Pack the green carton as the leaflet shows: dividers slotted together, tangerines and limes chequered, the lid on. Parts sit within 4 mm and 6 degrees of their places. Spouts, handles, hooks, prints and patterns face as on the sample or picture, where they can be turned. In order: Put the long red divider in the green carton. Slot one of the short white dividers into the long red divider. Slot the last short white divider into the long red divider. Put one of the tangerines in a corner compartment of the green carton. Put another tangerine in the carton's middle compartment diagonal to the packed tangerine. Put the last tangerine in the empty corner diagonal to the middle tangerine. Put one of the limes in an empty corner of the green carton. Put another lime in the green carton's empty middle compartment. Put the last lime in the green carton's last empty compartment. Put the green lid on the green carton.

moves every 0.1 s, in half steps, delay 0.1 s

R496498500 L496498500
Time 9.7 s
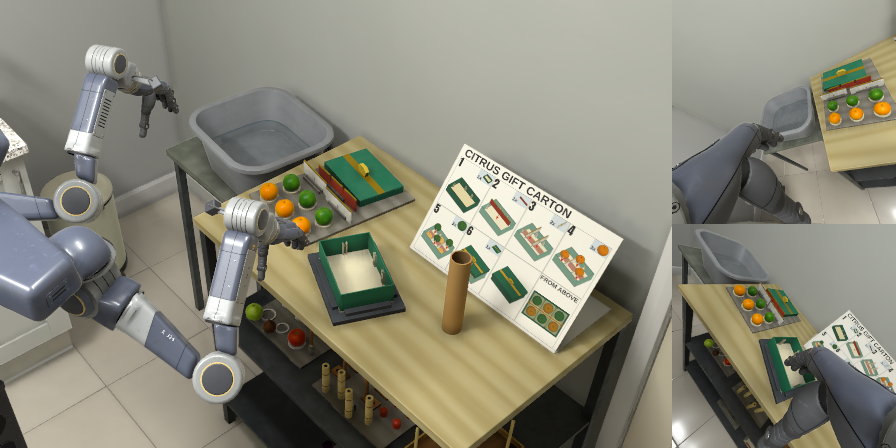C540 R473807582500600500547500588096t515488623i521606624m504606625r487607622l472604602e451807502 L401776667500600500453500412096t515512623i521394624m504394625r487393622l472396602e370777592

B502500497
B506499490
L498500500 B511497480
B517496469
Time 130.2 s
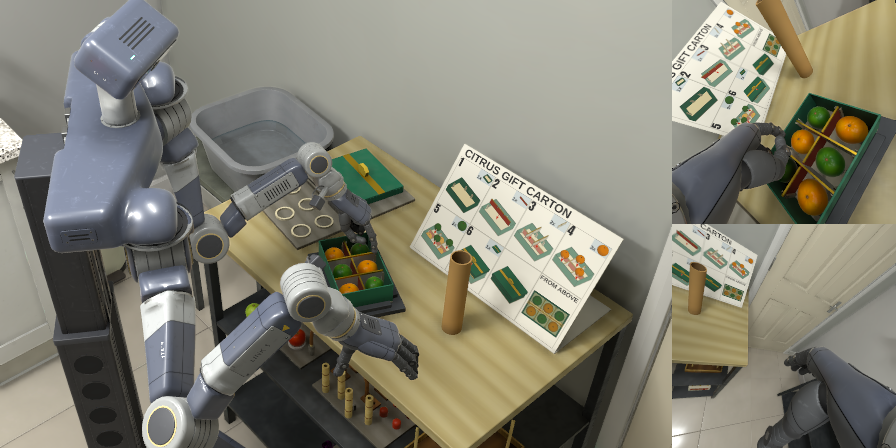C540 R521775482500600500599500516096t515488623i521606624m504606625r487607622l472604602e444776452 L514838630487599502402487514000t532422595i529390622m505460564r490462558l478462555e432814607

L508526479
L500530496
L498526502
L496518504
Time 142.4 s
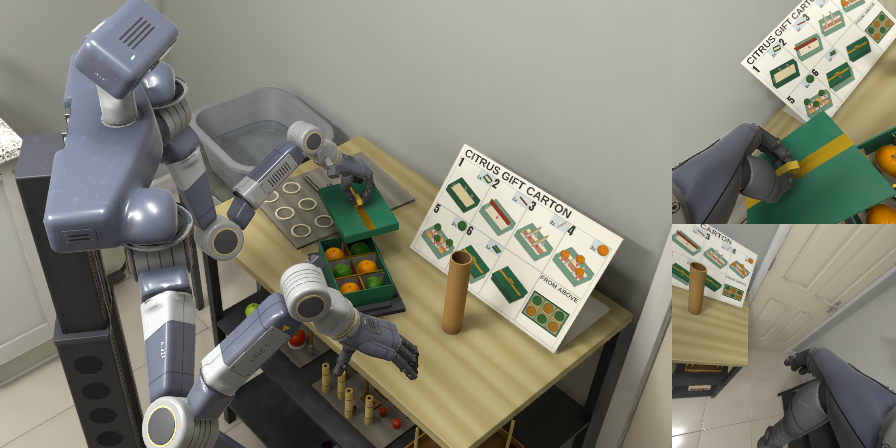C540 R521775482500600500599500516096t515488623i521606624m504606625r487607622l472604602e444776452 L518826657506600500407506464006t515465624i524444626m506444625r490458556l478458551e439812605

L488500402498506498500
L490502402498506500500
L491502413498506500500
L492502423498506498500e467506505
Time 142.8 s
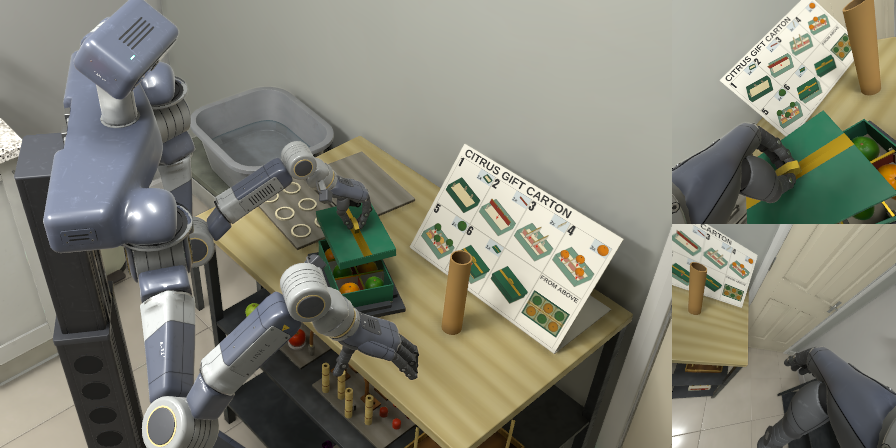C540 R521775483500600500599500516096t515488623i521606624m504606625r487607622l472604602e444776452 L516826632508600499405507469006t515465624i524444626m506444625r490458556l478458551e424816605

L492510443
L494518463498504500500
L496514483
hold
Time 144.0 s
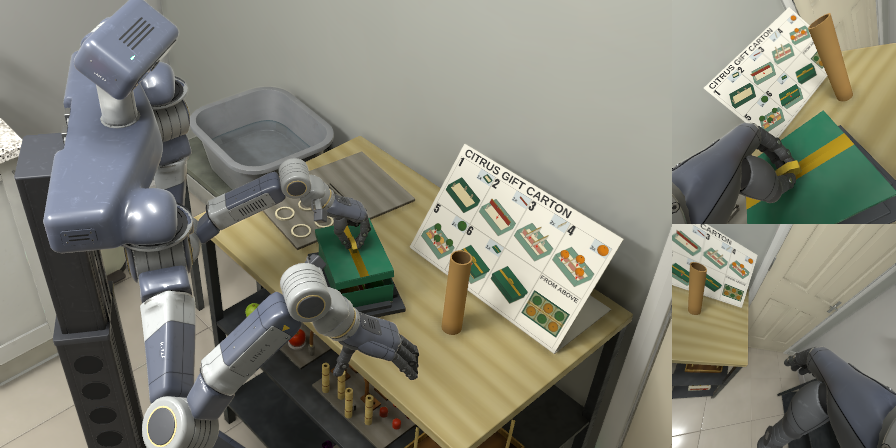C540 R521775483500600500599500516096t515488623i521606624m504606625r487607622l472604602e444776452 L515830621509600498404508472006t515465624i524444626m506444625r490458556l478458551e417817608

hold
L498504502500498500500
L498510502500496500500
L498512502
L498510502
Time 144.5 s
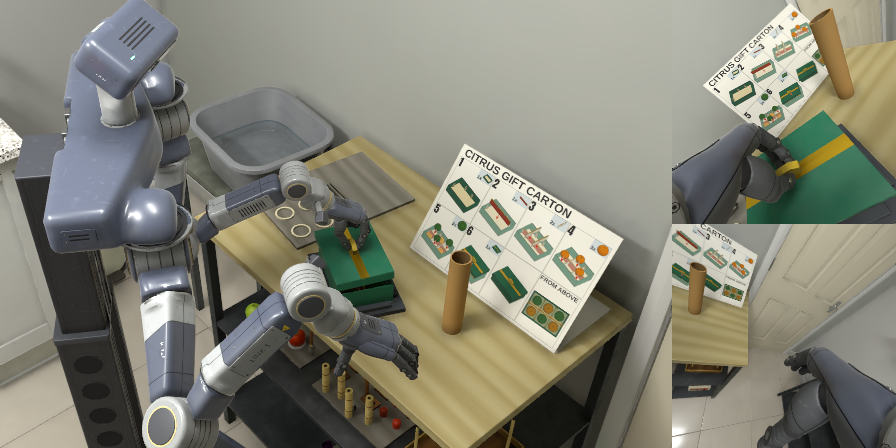C540 R521775482500600500599500516096t515488623i521606624m504606625r487607622l472604602e444776452 L515831621508600498405507471006t515465624i524444626m506444625r490458556l478458551e417817609

L502508498
L506506497500500502500
L506508497
L502512498502500504500
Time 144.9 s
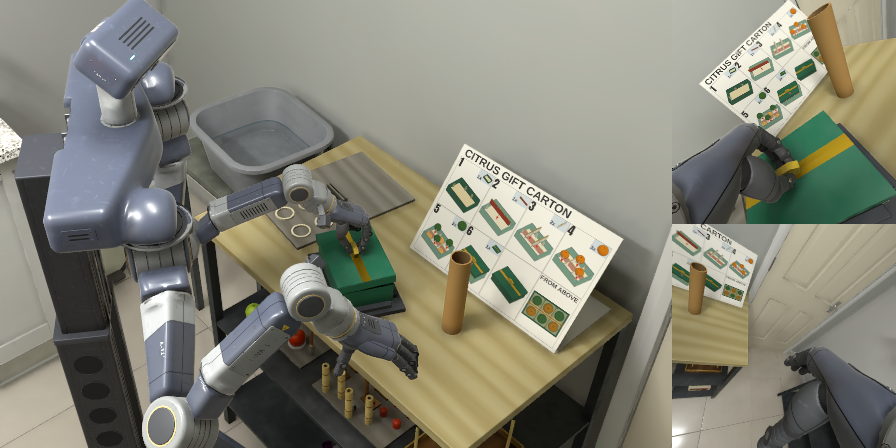C540 R521775483500600500599500516096t515488623i521606624m504606625r487607622l472604602e444776452 L516833620507600498405506471006t515465624i524444626m506444625r490458556l478458551e417817609

L500514502503500506500
L500514502505500509500
L498510502503500506500
hold
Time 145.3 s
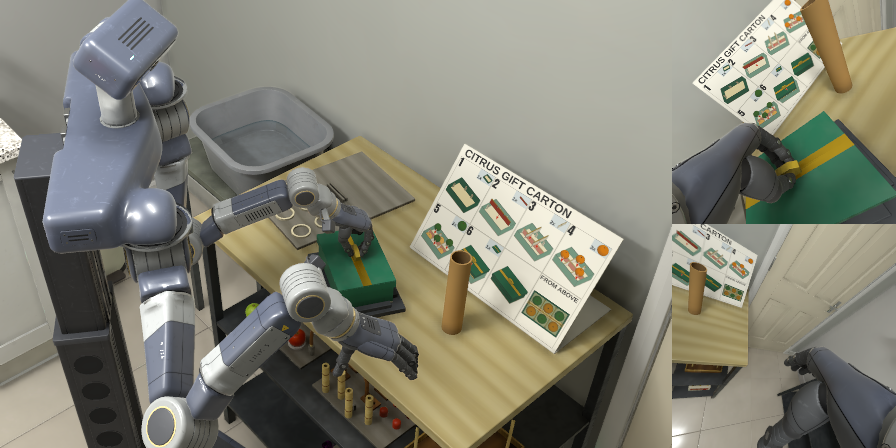C540 R521775482500600500599500516096t515488623i521606624m504606625r487607622l472604602e444776452 L517835620503600501404503471006t515464624i524444626m506444625r490458556l478458551e419817606

L498506504500500502500
hold
hold
L498520504t502483494i498509497m500507497r500499500
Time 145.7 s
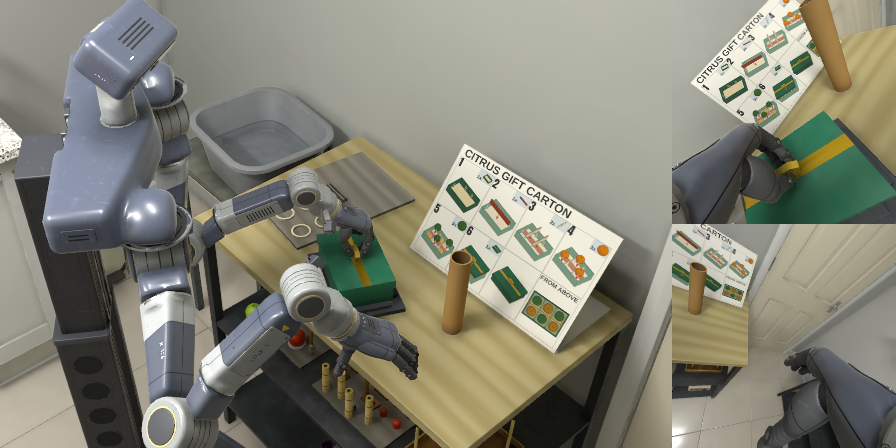C540 R521775482500600500599500516096t515488623i521606624m504606625r487607622l472604602e445776452 L517835620502600501404502471006t515464624i524444626m506444625r490458556l478458551e420816606

L498532504t501494498i499503499m500503499
L496536504t500501500i500499500m500499500r500501500
L496530504t500502500i500498500m500498500r500501500
L496506504t500503500i500497500m500496500
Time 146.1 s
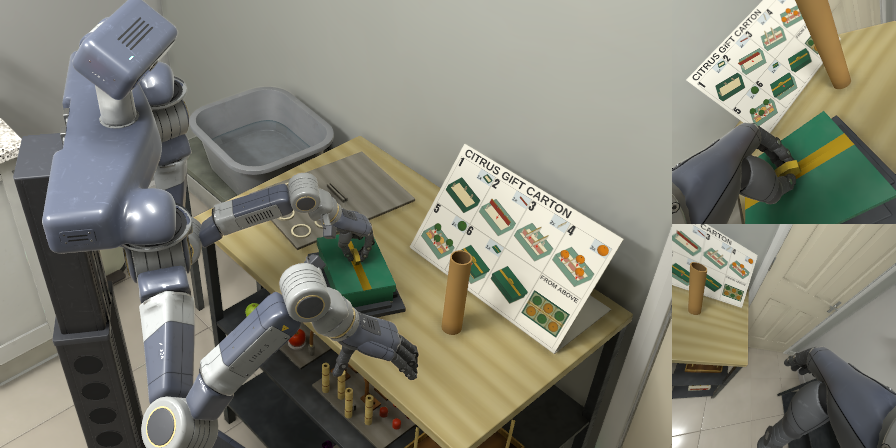C540 R521775482500600500599500516096t515488623i521606624m504606625r487607622l472604602e445776452 L517840620502600501404502471008t515466624i524443626m506442625r490458556l478458551e418817607

L496480504t500504500i500496500m500496500
L498458502t500508500i500491499m500492500r500500503l501502502
L498450502t500505500i500493499m500494500r500501504l500501503
L496466502i500495500r500501507l501502505
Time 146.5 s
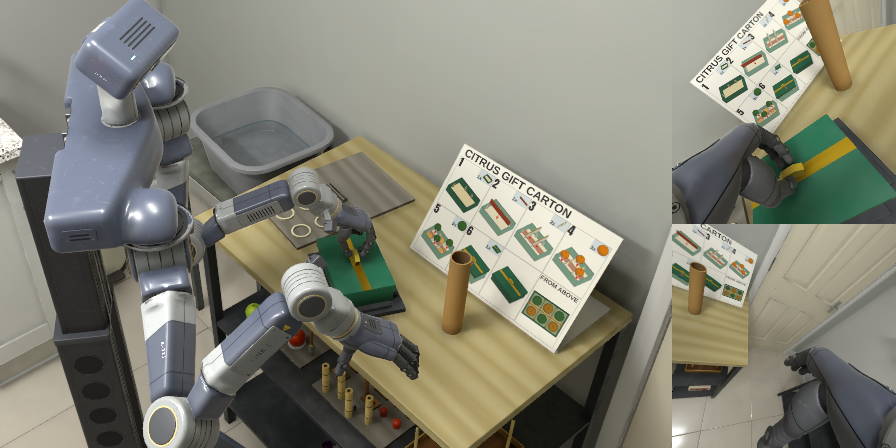C540 R521775483499600500599500516096t515488623i521606624m504606625r487607622l472604602e445776452 L517834620502600501404502471020t515471624i523436625m506436625r490459558l478459552e420817606

Ll500501503
Lr500500504
Ll500500502
Lr500500502
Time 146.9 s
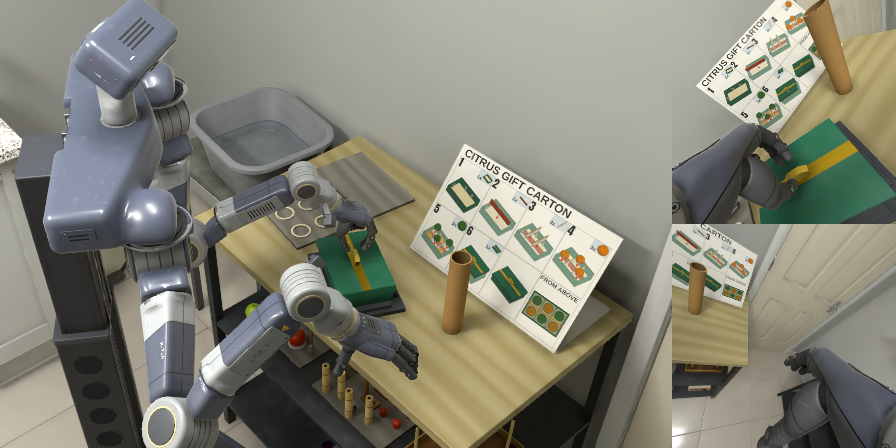C540 R521775482500600500599500516096t515488623i521606624m504606625r487607622l472604602e444776452 L517831620502600501404502471025t515473624i524433626m506434625r490459564l478461556e422816604

hold
L494484501t500508500i500492500m500492500r500500502l500500502
L485458507e514492481
L466444515e510494485
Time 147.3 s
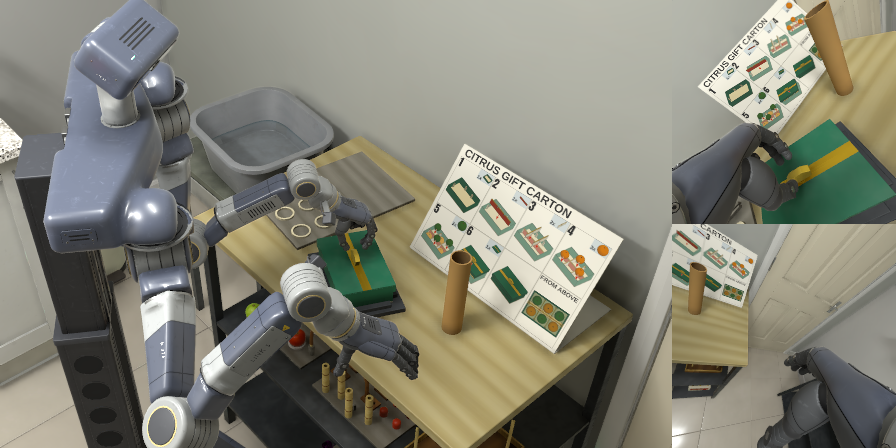C540 R521775483500600500599500516096t515488623i521606624m504606625r487607622l472604602e444776452 L516830620502600501404502471027t515474624i524432626m506432625r490459566l478460558e422816604

L443446522l501500501
L431452529
L433458529
L439464526
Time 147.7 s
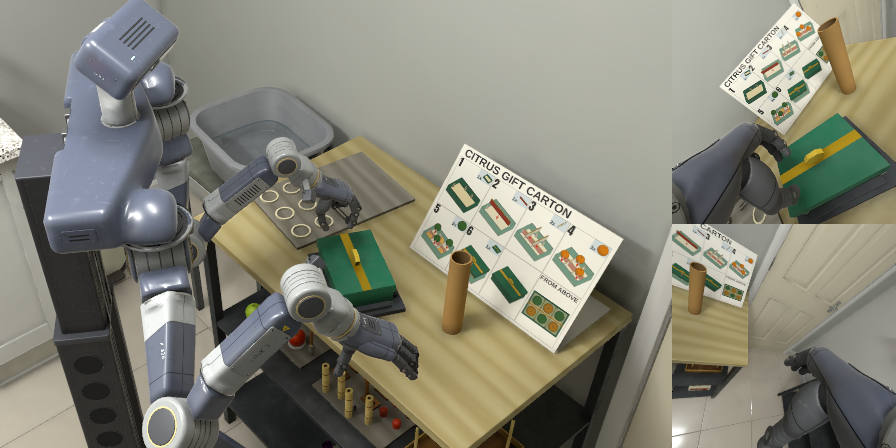C540 R521775482500600500599500516096t515488623i521606624m504606625r487607622l472604602e444776452 L504817625502600501404503471040t515481624i524425626m506426625r490459566l479461560e421816604

L447470523
L464480516
L483490506
hold
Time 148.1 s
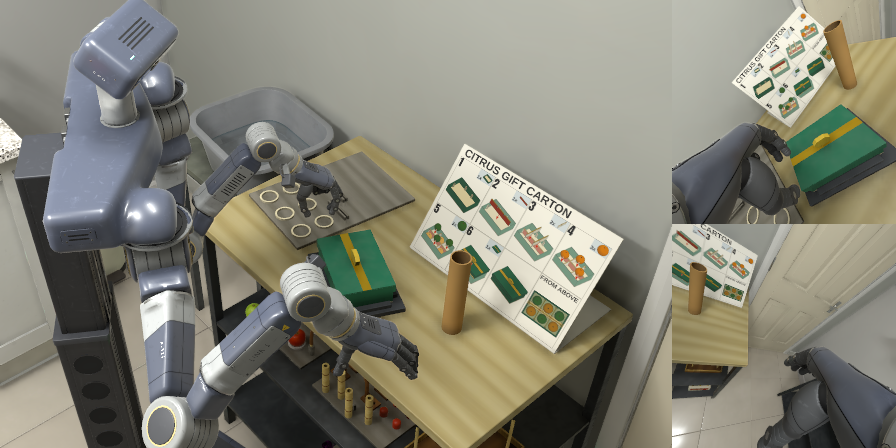C540 R521775483500600500599500516096t515488623i521606624m504606625r487607622l472604602e444776452 L495812629502600501404502471041t515481624i524425626m506426625r490459566l479461560e418817608

hold
hold
hold
hold
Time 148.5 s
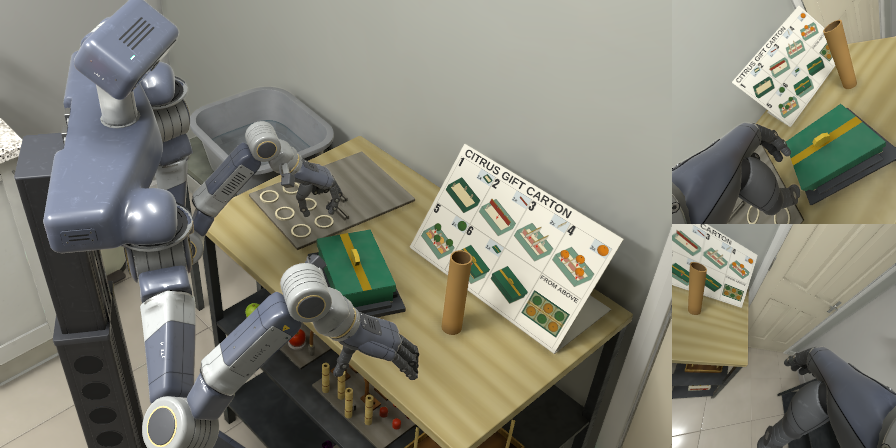C540 R521775483500600500599500516096t515488623i521606624m504606625r487607622l472604602e444776452 L495811629502600501404502471041t515481624i524425626m506426625r490459566l479461560e419817608

L498500502
hold
hold
hold
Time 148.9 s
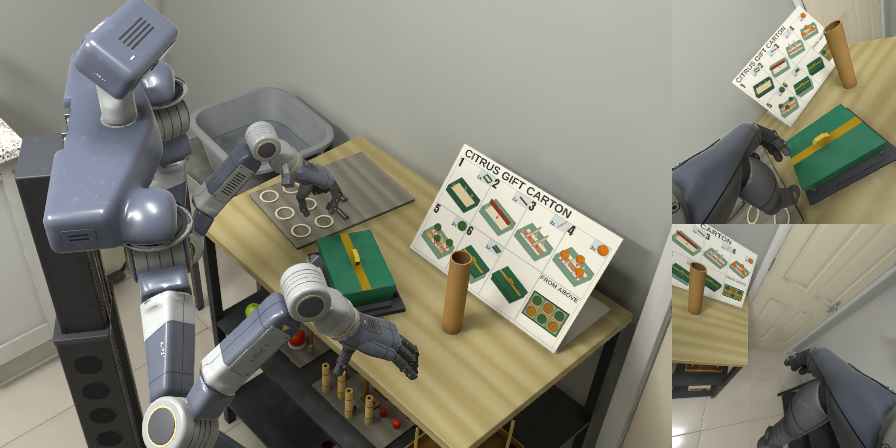C540 R521775483500600500599500516096t515488623i521606624m504606625r487607622l472604602e444776452 L495811629502600501404502471041t515481624i524425626m506426625r490459566l479461560e419817608

hold
hold
hold
hold
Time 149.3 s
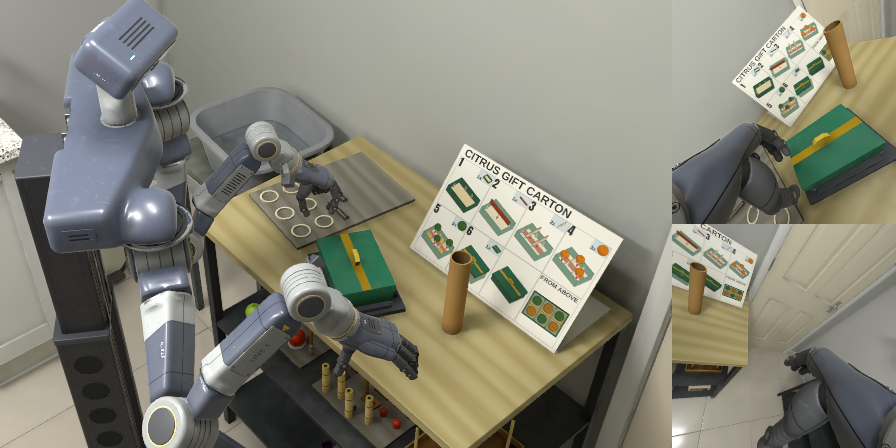C540 R521775483500600500599500516096t515488623i521606624m504606625r487607622l472604602e444776452 L495811629502600501404502471041t515481624i524425626m506426625r490459566l479461560e419817608

done
